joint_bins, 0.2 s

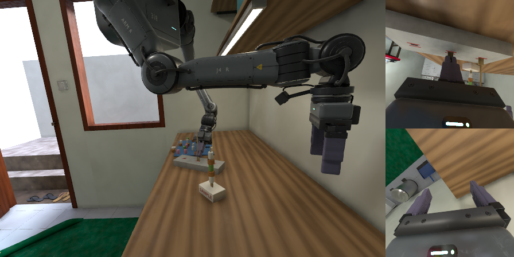R joints 25 -3 -6 71 1 -96 5, 570 -190 234, 0 0 -100, 0 100 0, 94. L joints -17 46 -43 90 -37 2 -14, 128 167 66, -4 -71 -71, 100 -5 0, 2. Torso joints 679. Base. Camera 459 -632 394, -40 89 -21, 92 40 -6

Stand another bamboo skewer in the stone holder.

128 128 128 128 128 128 128 255 127 128 129 128 129 129 128 1 128 128 128 128
